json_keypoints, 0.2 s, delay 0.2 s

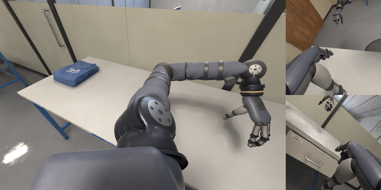R 392 -178 852, 29 50 -82, 41 71 58, 72, tips 15 -12 123, 15 106 124, 6 43 74, -10 40 66, -21 39 60. L 435 296 1018, -13 -3 -99, -20 98 -1, 96, tips 15 12 123, 21 -105 124, 4 -106 125, -12 -107 122, -28 -101 104. Base. Head 86 42. Camera 56 83 1412, 5 74 -67, 100 -7 0
{"right": {"points": [356.9, -238.2, 950.4, 372.8, -211.1, 825.8, 410.6, -145.9, 878.9], "thumb": [14.8, -12.5, 122.9], "index": [14.7, 105.9, 123.5], "middle": [6.4, 43.5, 74.4], "ring": [-9.6, 39.9, 66.3], "little": [-21.0, 39.1, 59.6]}, "left": {"points": [450.7, 300.3, 1137.0, 422.9, 352.9, 1017.7, 446.5, 239.4, 1018.5], "thumb": [15.1, 12.4, 122.9], "index": [21.3, -105.5, 124.3], "middle": [3.7, -106.4, 125.3], "ring": [-12.4, -106.5, 121.8], "little": [-27.6, -101.2, 103.9]}, "base": [0.0, 0.0, 0.000], "head": [1.501, 0.734]}

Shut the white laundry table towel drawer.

{"done": true}
